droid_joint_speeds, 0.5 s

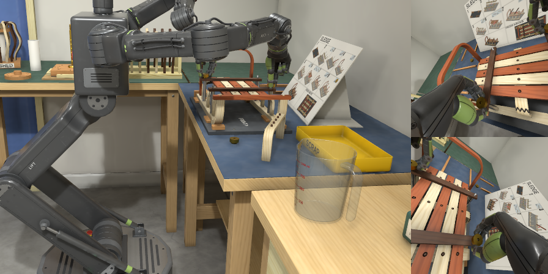R joints 99 36 -91 76 112 -62 -28, 573 -118 972, 0 0 -100, 42 91 0, 20, tips 15 29 124, 24 64 125, 6 64 125, -10 42 56, -22 42 51. L joints 121 15 -103 123 89 -99 138, 374 51 972, 0 0 -100, -81 -58 0, 20, tips 14 -29 124, 24 -64 125, 6 -64 125, -10 -42 56, -22 -42 51. Torso joints 341. Base. Camera 108 -1483 1264, 17 93 -33, 99 -17 4

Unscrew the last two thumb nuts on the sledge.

[-0.09, -0.65, 0.19, -1.28, 0.39, -1.17, -1.88, 0.95, 0.000, 0.000, 0.000, 0.000, 0.000, 0.000, 0.000, 0.000, 0.000, 0.000, 0.000, 0.000, 0.000, 0.000, 0.000, 0.25, -0.41, -0.43, -0.66, 0.97, -0.01, 0.93, 0.94, 0.000, 0.000, 0.000, 0.000, 0.000, 0.000, 0.000, 0.000, 0.000, 0.000, 0.000, 0.000, 0.000, 0.000, 0.000, -0.001, 0.000, 0.000, 0.000]
